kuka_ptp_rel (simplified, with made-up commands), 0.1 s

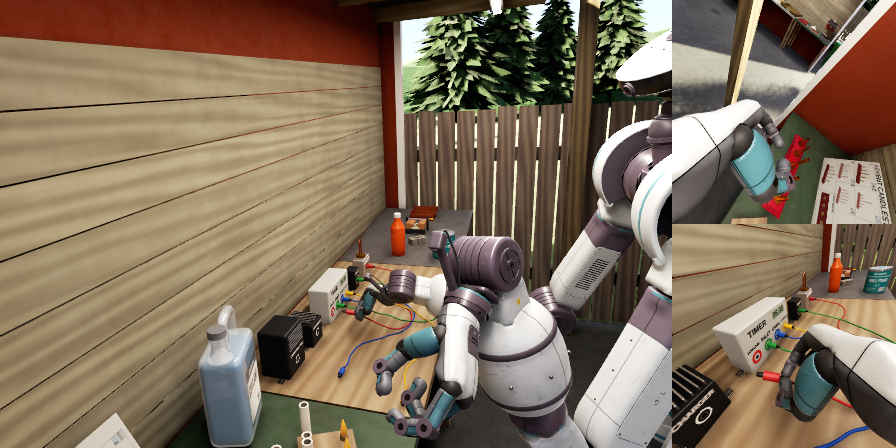R joints 28 12 -14 92 -25 -75 106, 787 -289 864, 61 11 -78, 19 -98 1, 0, tips 24 46 134, 28 66 135, 9 56 79. L joints 29 10 23 139 -34 -115 101, 485 545 1197, 78 31 -54, 54 -77 34, 10, tips 24 -37 133, 26 -80 135, 9 -54 92. Torso joints 555. Base. Camera 355 1034 1599, 33 -90 -28, -94 -32 -7

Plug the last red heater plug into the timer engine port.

R: PTP_REL {A1 1.18, A2 0.67, A3 -0.74, A4 -2.52, A5 -0.06, A6 0.28, A7 3.20}
L: GRIP(10.3)
